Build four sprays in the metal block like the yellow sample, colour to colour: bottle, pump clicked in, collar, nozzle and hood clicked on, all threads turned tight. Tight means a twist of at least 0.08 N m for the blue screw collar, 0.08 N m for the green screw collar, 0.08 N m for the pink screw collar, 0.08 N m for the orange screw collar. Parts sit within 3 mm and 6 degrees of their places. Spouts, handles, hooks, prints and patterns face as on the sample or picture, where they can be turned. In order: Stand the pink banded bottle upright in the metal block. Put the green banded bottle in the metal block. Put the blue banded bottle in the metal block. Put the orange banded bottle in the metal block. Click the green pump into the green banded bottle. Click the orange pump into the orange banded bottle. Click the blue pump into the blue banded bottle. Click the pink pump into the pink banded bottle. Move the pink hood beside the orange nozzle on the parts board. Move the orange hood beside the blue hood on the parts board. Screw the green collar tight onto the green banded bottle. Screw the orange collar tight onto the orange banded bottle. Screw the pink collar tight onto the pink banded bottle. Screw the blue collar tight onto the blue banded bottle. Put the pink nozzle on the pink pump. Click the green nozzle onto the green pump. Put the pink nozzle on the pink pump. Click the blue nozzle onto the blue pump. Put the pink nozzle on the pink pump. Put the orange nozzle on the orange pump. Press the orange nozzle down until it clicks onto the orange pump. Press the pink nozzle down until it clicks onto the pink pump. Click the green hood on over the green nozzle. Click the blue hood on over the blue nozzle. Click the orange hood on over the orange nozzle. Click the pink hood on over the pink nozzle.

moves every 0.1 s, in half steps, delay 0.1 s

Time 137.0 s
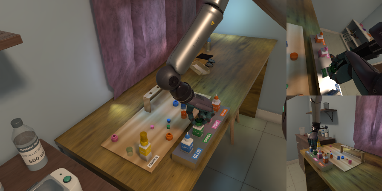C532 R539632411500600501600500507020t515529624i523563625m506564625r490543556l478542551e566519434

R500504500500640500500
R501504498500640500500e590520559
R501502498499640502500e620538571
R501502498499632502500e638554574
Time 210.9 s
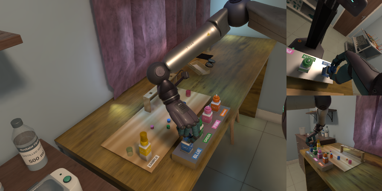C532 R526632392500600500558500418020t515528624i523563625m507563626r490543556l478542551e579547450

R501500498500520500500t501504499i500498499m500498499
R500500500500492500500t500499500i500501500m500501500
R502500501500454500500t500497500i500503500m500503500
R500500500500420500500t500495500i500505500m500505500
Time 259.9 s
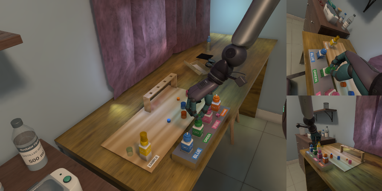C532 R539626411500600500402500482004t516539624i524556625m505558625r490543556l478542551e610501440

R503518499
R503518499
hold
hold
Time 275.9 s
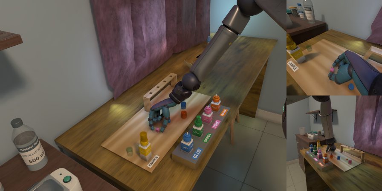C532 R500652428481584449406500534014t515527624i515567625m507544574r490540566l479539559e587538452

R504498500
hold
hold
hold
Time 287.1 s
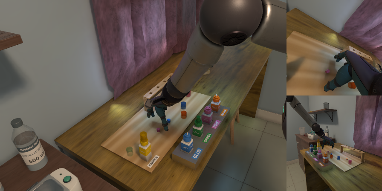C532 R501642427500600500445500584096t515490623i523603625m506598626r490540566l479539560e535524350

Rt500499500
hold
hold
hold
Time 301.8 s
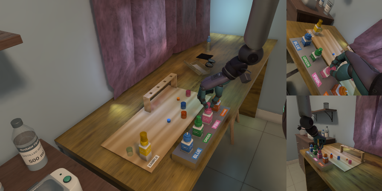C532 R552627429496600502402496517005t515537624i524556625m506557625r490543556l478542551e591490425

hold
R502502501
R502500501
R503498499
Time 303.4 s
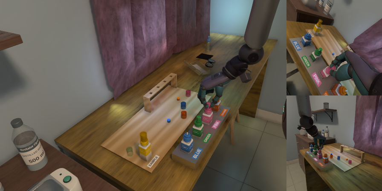C532 R553627429496600502402496518005t515537624i524557626m506557625r490543556l478542551e591489424

R502508501t501512496
Rt501514495i498491496m500494497
Rt502515495
hold
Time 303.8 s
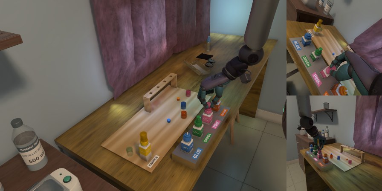C532 R553628429496600502402496518004t515537624i524556625m506557625r490543556l478542551e591490425

Rm500495498
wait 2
Rt501513496i498493498m500496499
R503502499t501511497m500497500
Rt501510497i498494498
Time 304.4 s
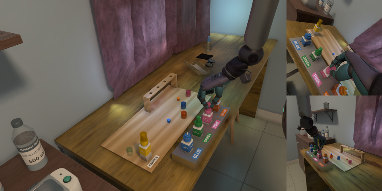C532 R553628429496600502402496518004t515537624i524556625m506557625r490543556l478542551e591490425

Rt501508497
Ri498494498
R503502499500502500500t501506498i499496499m500498499
Rt500502500i500499500m500499500
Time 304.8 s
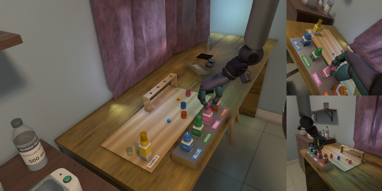C532 R553628429496600502402496518005t515537624i524556625m506557626r490543556l478542551e591490425

R503502499500500500500t500499500i500501500m500501500
R502502501500498500500t500497500i500503500m500503500
Rt500495500i500505500m500506500
R500496500499498497500t500493500i500507500m500507500r500500503l501498502
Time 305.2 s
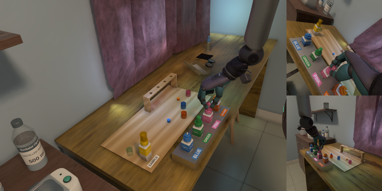C532 R553628429496600502402496518007t515536624i524558625m506558625r490543556l478542551e591490425

R501492498t500495500i500505500m500506500r500499504l500499503
R498486499498500495500r500498507l501498506
R498484499496502494500m500501500l500499503
Rm500499500r500500504
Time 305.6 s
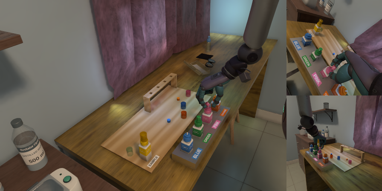C532 R553627429498600501402498517020t515529624i524564625m506565625r490542560l478541554e591489424

Rr500500502l500500502
Rr500500502
R501498498
Rl500500502
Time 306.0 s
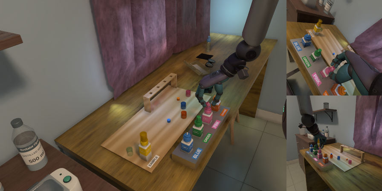C532 R552626429500600500402500518020t515529624i524564625m506564625r490541564l478540557e593487423

Rr500499501
hold
Rl501499501
hold
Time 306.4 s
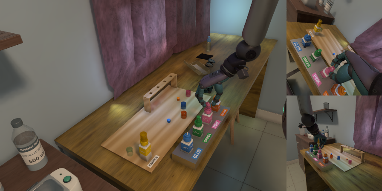C532 R552626429500600500402500518020t515529624i524564625m506564625r490540566l478540559e593487422

Rt500499500i500502500m501501500
R502500501499500497500
R500500500500500496500i500501500
R496500500499498487500m500501500
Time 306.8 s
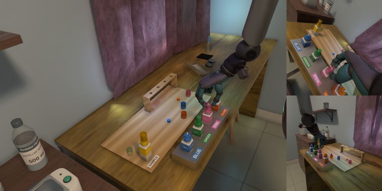C532 R552626429500600500402500518022t515528624i524566625m506565625r490540566l479539560e593487422

R490500498496496477500
R487500499494496467500
R487502499494496461500
R488502504495496457500e582538571
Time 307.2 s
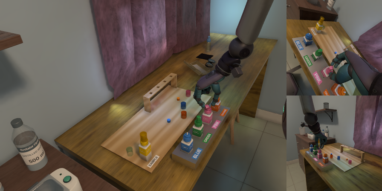C532 R551626428512599497402512516023t515528624i524566625m507566625r490540566l479539560e593486421

R488500508498496456500e582558586
R490498509495496457500e552562576
R492498503495494457500e504552551
R493502497494494457500
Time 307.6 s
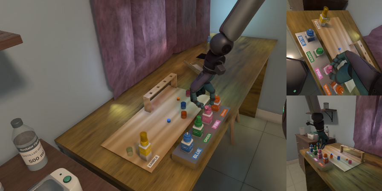C532 R550626430537593495408537513023t515528624i524566625m507566625r490540566l479539560e604494433

R495502496495494457500
R498502495497496464500
R501500496498496473500
R503500497498498482500
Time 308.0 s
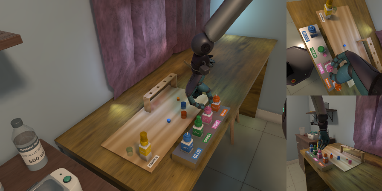C532 R549626429558581494419559509023t515528624i524566625m507566625r490540566l479539560e598500438

R503500499
hold
hold
hold
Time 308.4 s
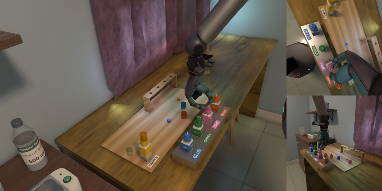C532 R550626429565576494424565508023t515528624i524566625m507566625r490540566l479539560e595502438

hold
R501486498
R501476498
R501474498
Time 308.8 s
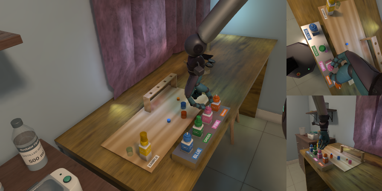C532 R550625429565576494424565508023t515528624i524566625m507566625r490540566l479539560e595502438

R502484501
R502492501
hold
hold
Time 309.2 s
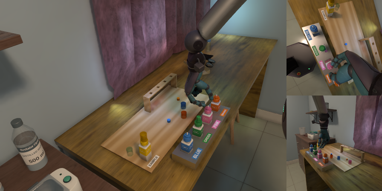C532 R550623429565576494424565508023t515528624i524566625m507566625r490540566l479539560e597500437

hold
Rt500498500i500502500m500499500
Rt500490502i499512502m499492494
Rt500476502i497526502m499479476
Rt500466500i495534499m499478459
Rt500469497i492528496m501488462
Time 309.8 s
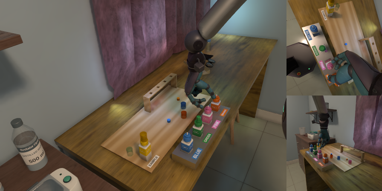C532 R550623429565576494424565508039t515513627i522584628m505551611r490540566l479539560e597499437

Rm501497475
Rm500499490
Rm500499494
Rm500501496
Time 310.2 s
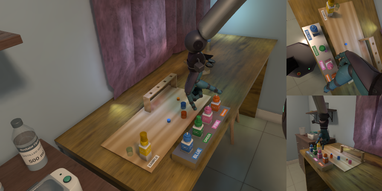C532 R550623429565576494424565508070t515489623i515605624m506543578r490540566l479539560e597500437

Rm500501497
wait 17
R499500497499502504500t500503501i500495501
R498504495496506509500t500511502i500482502
R493514486493514523500t500511501
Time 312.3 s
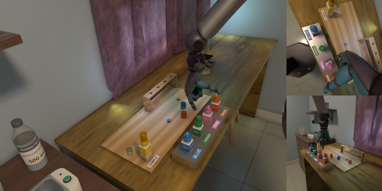C532 R550623429564576493424565508071t515488623i515604624m506543574r490540566l479539560e597500437

R487526480488524536500t500513500i500486500
R481536473487532549500t500510500i500489500e540512518
R479540470488538553500t500511500i500489500e526508510
R479538470490538552500t500513500i500488500e490494492
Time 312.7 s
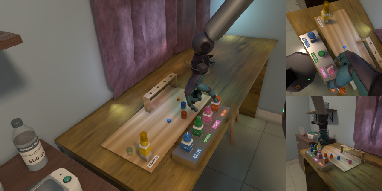C532 R547627426548586482415551514046t515503624i515585625m506543574r490540566l479539560e602501439

R484534470491534544500t500511500i500488500
R486528471493530540500t500510500i500488500e389468439
R486522475495526535500t500509500i500495500e379478437
R487516484499524530500t500509500i500495500e397494451
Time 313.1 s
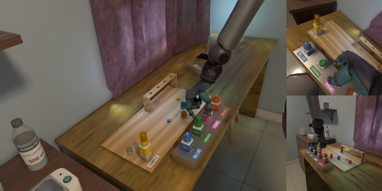C532 R542634420519594470409528530026t515516625i515570626m506543574r490540566l479539560e595498435

R492510493503516520500t500503500
R499506497502510512500t500502499i500492499m500500499r500500499l500501499
Rt500503500i500499500m500501500r500501500l500501500
Rt500504499i500497499
